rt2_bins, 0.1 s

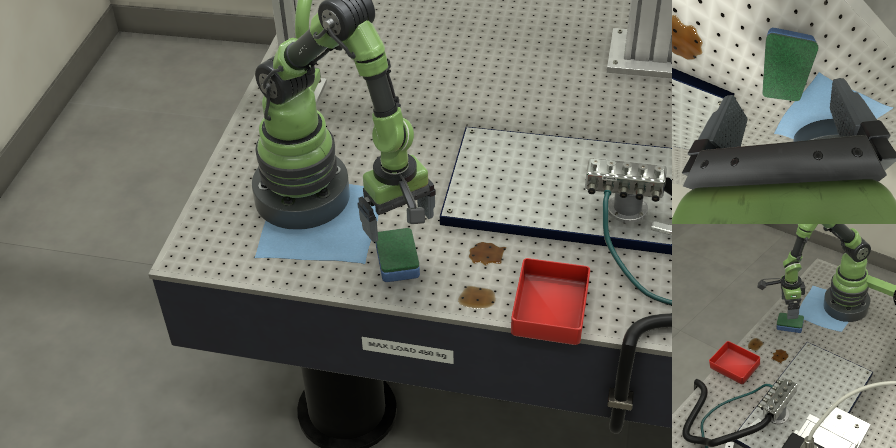R 218 -132 107, 0 0 -100, -74 -67 0, 94. Camera 560 -1381 1343, -25 68 -69, 96 26 -8

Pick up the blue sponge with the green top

0 127 129 121 128 128 115 0
